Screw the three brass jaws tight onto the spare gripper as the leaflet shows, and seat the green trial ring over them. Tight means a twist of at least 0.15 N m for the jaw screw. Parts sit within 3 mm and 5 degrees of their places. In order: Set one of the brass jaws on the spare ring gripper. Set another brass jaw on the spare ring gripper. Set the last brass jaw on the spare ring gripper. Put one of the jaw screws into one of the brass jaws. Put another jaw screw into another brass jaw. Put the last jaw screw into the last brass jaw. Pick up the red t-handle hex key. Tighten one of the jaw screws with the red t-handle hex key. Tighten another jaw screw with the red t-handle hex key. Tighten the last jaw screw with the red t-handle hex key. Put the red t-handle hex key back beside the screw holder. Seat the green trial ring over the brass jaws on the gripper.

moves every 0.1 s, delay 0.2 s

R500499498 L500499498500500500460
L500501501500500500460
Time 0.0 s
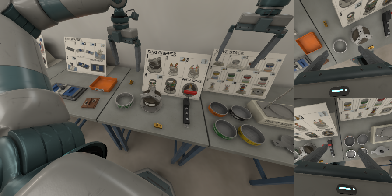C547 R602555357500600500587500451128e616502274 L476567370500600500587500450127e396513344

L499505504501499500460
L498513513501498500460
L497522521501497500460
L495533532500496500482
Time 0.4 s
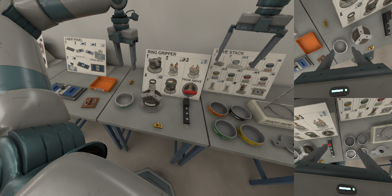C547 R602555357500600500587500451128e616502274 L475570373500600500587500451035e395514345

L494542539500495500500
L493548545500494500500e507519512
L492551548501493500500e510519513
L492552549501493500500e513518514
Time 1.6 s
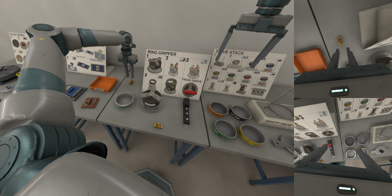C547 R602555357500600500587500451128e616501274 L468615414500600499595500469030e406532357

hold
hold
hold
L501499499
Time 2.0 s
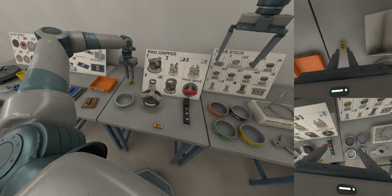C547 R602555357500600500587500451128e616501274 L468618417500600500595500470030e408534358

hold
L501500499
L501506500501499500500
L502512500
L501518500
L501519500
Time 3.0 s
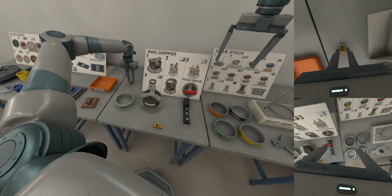C547 R602555357500600500587500451128e616501274 L468626417500600500596500470030e409537359

hold
L500499499500500500470
hold
hold
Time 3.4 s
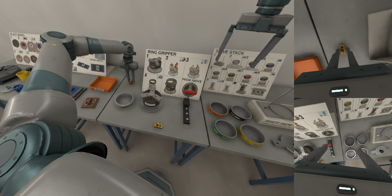C547 R602555357500600500587500451128e616501274 L469627417500600500596500470012e409538359

hold
L500497498
L500493498500501500500
L501486496500503500500
L504474490500508500500
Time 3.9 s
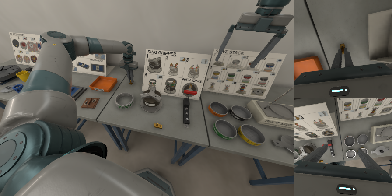C547 R602555357500600500587500451128e616501274 L468626417500600500595500470011e409538359

L509464482500513500500e498483496
L515458469500519500500
L520457457500522500500
L524461448500524500500
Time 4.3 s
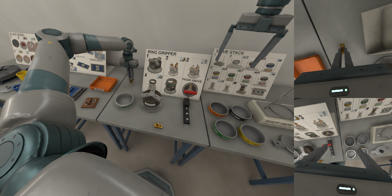C547 R602555357500600500587500451128e616501274 L471617412500600500591500459011e407533357

L527465443500525500500
L529469439499526500500e500485496
L530473437499526500500e505484498
L530476436499526500500e508484499
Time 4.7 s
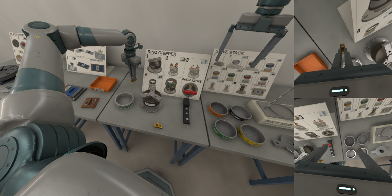C547 R602555357500600500587500451128e616501274 L480604393500600501574500433011e404528354

L530479435499526501500e511484501
L531482435499526500500
L531486436499526500500
L528492441499523500500
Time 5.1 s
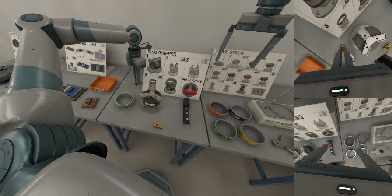C547 R602555357500600500587500451128e616501274 L488599375500600501555501416011e406523354

L524497448499520500500
L518502462499515500500
L512505475499510500500
L506504487
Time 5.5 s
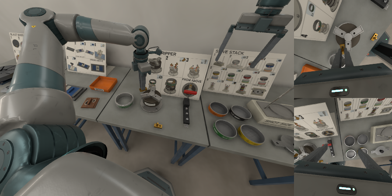C547 R602555357500600500587500451128e616502274 L496597359500600501533501406011e412520356

hold
L501500497500501500500
hold
hold
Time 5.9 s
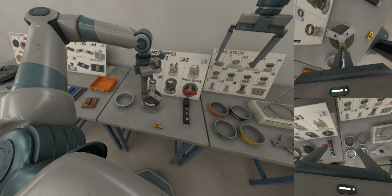C547 R602555357500600500587500451128e616501274 L498599356500600500529500404011e413520356

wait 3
L501498498
hold
hold
L500498498
Le501498500
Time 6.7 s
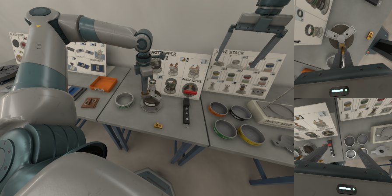C547 R602555357500600500587500451128e616501274 L498598355500600500529500404011e414520357

hold
hold
L501500499
L500504500
L500508500
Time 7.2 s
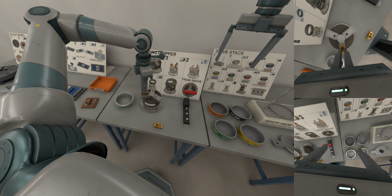C547 R602555357500600500587500451128e616501274 L498599355500600500529500404011e414520356

L499511500
L500509499
hold
L500501498
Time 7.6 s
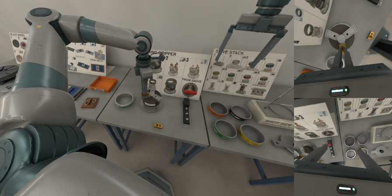C547 R602555357500600500587500451128e616502274 L498601356500600500529500404011e414521357

hold
hold
L500499498500500500519
hold
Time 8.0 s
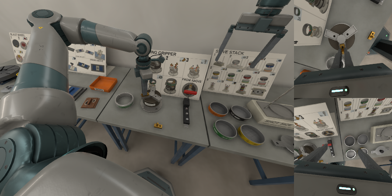C547 R602555357500600500587500451128e616501274 L498602356500600500529500404011e414522357

hold
hold
hold
L500494499
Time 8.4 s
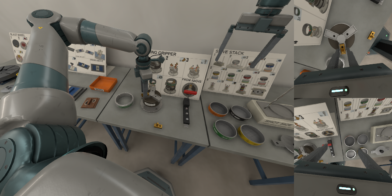C547 R602555357500600500587500451128e616501274 L497602356500600500529500404030e413522357

L500488499
L501477499500501500500
L502470497500503500500e501487496
L504470491500505500500e504484496
L507475484500507500500
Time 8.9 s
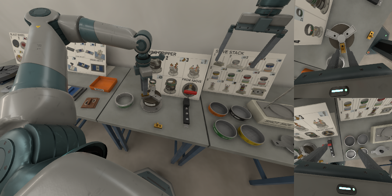C547 R602555357500600500587500451128e616502274 L498597356500600500528500404030e413519356

L512488473500510500500
L517501464500512500500
L521515456500514500500
L523526451500516500500e540498511
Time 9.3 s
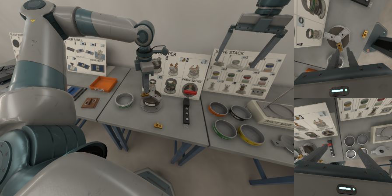C547 R602555357500600500587500451128e616502274 L502592347500600500516500401030e416515356

L524533449500517500500e546502513
L523538449500518500500
L522540451499518500500
L521541454499517500500
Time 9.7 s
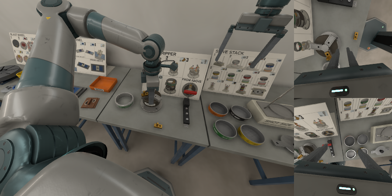C547 R602555357500600500587500451128e616501274 L509603332500600501497501400030e430515360

L518537460499515500500
L515532467500513499500
L510524476500510499500
L506517485
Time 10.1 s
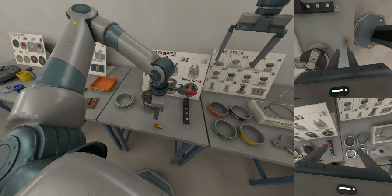C547 R602555357500600500587500451128e616501274 L514614320499600501482500402030e447520364

L503509492
hold
L500501498500501500500
hold
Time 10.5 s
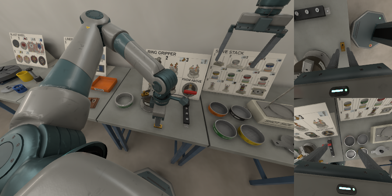C547 R602555357500600500587500451128e616501274 L516619317500600501477501403030e452523365

hold
L500499499
hold
L500500499
L500505500
L499511501500499500500e501507502
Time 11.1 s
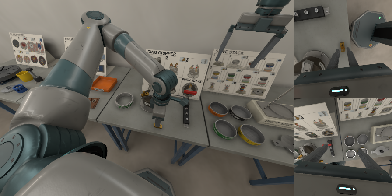C547 R602555357500600500587500451128e616501274 L516619317500600500476500403030e453523365

L499516501
L499518500
L500515499
L500511499
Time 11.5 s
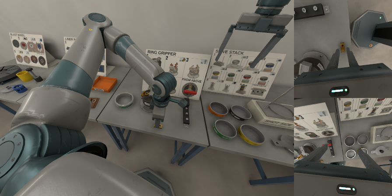C547 R602555357500600500587500451128e616501274 L516623317500600500477500403030e453526365

hold
hold
hold
L500499499500500500470
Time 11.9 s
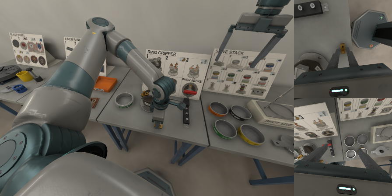C547 R602555357500600500587500451128e616501274 L516626317500600500477500403030e454528366

hold
hold
hold
hold
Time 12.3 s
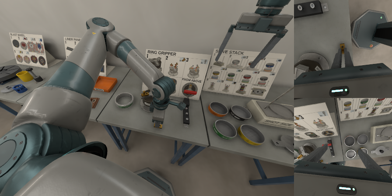C547 R602555357500600500587500451128e616501274 L516626317500600500477500403011e454528366

hold
L499495499500502500500
L499489499500505500500
L499477500500512500500
L499466503500519500500
L499455510500528500500
L499448518500534500500
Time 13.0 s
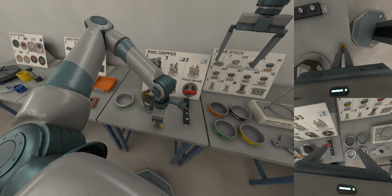C547 R602555357500600500587500451128e616501274 L515621318500600500466500406011e452524365

L497448529500538500500
L497451539500541500500e462486492
L495459549500542500500e463496494
L495467556501543500500e467503496
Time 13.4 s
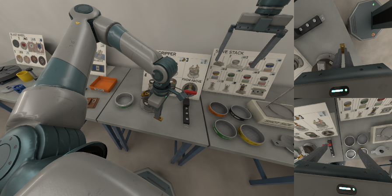C547 R602555357500600500587500451128e616501274 L515606324500600500437500423011e441517362

L494477561501543500500e472511499
L494485564501543500500e478516501
L494493565501543500500e484517502
L494499564501542500500
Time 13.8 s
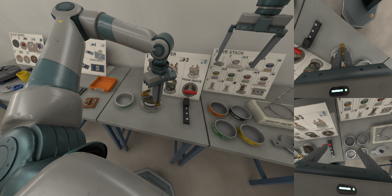C547 R602555357500600500587500451128e616501274 L514596345500600499406500466011e430519361

L495503558502537500500
L496506548502532500500
L498507535502524500500
L499507522501517500500
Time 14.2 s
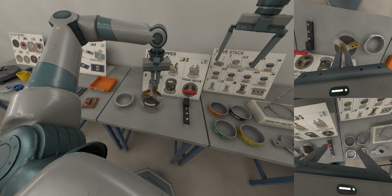C547 R602555357500600500587500451128e616501274 L512596363500600499400500504011e427525362

L500504511
L500502504
L500500501501501500500
hold
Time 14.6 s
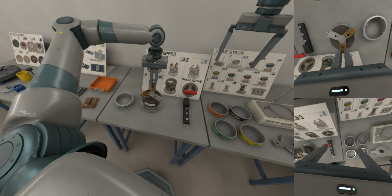C547 R602555357500600500587500451128e616501274 L512598370500600500403500523011e427527363

hold
hold
L500502498
L500506498
L500510498
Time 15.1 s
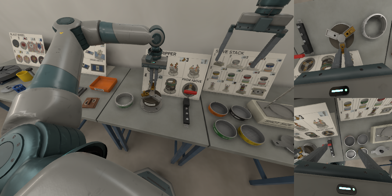C547 R602555357500600500587500451128e616501274 L511598371500600500403500523011e427527363

L500510498
L501507498
hold
hold
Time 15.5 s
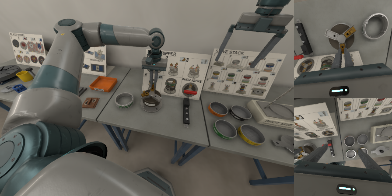C547 R602555357500600500587500451128e616501274 L511602370500600500403500523011e427529363

L500501499500500500519
hold
L500500499
hold
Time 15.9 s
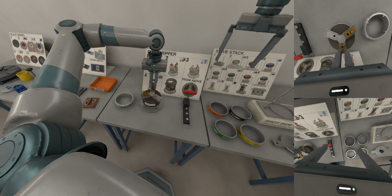C547 R602555357500600500587500451128e616501274 L512602371500600500403500523030e427529363

hold
L500494498
L500488499
L500476499500499500500e502486497
L499465501500498500500
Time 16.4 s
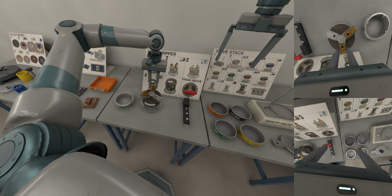C547 R602555357500600500587500451128e616501274 L511602370500600500403500523030e427529363

L494454506500495500500
L488449513500493500500
L480448522500491500500
L474450530500489500500
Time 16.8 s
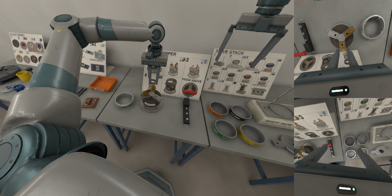C547 R602555357500600500587500451128e616501274 L510591372500600500402500520030e425523361

L468455537500489501500e486486491
L465459541500488501500
L462464545500489501500
L461467546501488500500
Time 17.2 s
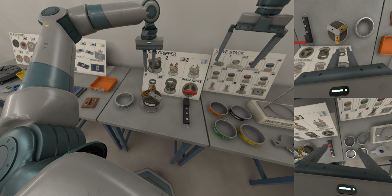C547 R602555357500600500587500451128e616501274 L502575382501600499400501509030e420518358

L460470548501488500500
L459473549501488501500e498494497
L458476549501489501500e503493499
L458478550501489501500e507493500
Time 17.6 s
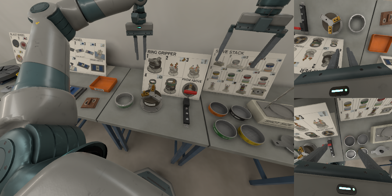C547 R602555357500600500587500451128e616501274 L490565398501600499400501495030e417517357

L458480550501489501500e512495502
L458482550501489501500e517496504
L462486545501490501500e520497505
L467490539501491501500e522498506
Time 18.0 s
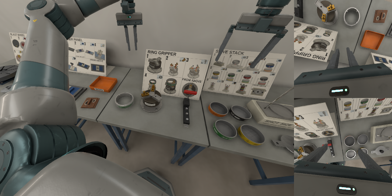C547 R602555357500600500587500451128e616501274 L474557417501600499402501481030e419515357

L476495528501493501500e519499505
L484498519
L491499510502497501500
hold
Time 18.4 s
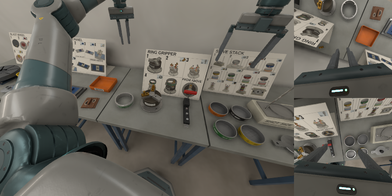C547 R602555357500600500587500451128e616501274 L466555427501600499404501473030e424514358

L499499500
hold
hold
R501498498 L501497498
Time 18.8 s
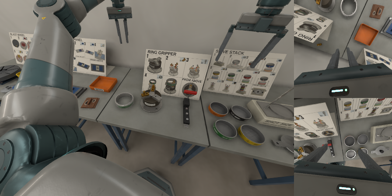C547 R602555357500600500587500451128e616501274 L464555429500600500404500472030e424514358

R501494498e498497504 L501493498e506495502
R500487498e498490504 L501486498e506488502
R500478498e498482504 L500478498e506480502
R500471498e497477504 L500470498e507475502
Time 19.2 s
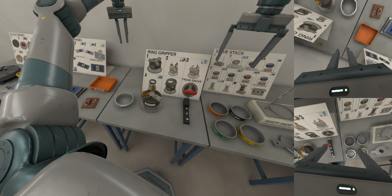C547 R602555357500600500587500451128e616501274 L464555429500600500404500472030e424514358

R500466498e496474504 L500466498e509472502
R500467498e496474504 L501467498e508472502
R500470499e497475504 L501469498e507473502
R501472499e498475504 L501471498e506473502
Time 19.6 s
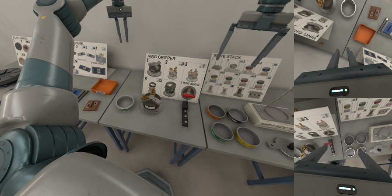C547 R602553357500600500587500451128e616501274 L464553429500600500404500472030e425513358

R501472499e498475504 L500471498e506473502
R500472498e498475503 L500471498e506473502
R500473498e498476503 L500472497e505474502
R500473498e498476503 L500473497e506474502
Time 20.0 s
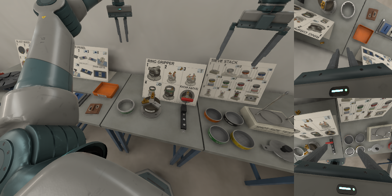C547 R602553357500600500587500451128e616501274 L464553429500600500404500472030e425513358

R501473498e498477504 L501473498e506475502
R501472498e498476504 L501472498e507474502
R500473498e498476504 L501472498e506475502
R500473498e498476504 L500472498e506475502
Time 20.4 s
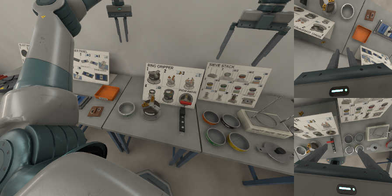C547 R602553357500600500587500451128e616502274 L464553429500600500404500472030e425514357

R500474498e498476504 L500473498e506475502
R500476498e499477503 L500476498e504476502
R500482498e501481503 L500481498e503479502
R501489498
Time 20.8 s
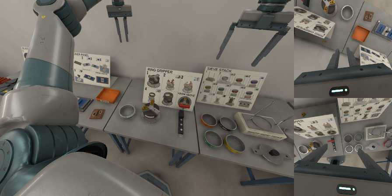C547 R602554357500600500587500451128e616501274 L464553429500600500404500472030e425513357

R501495498
hold
hold
hold
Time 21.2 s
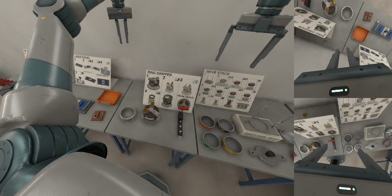C547 R602555357500600500587500451128e616502274 L464555429500600500404500472030e424514358

hold
hold
L499498496
L496498495 B501500497
L491498494500499500500 B502501494
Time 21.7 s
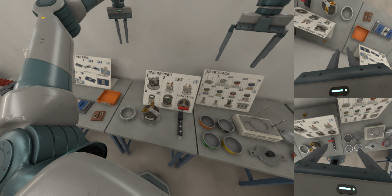C547 R602555357500600500587500451128e616501274 L464555429500600500404500472030e424514357

L485499492500498500500 B503502491
L479499490500497500500 B504502489
L473499487500497500500 B506502486
L469498484500496500500 B506502483
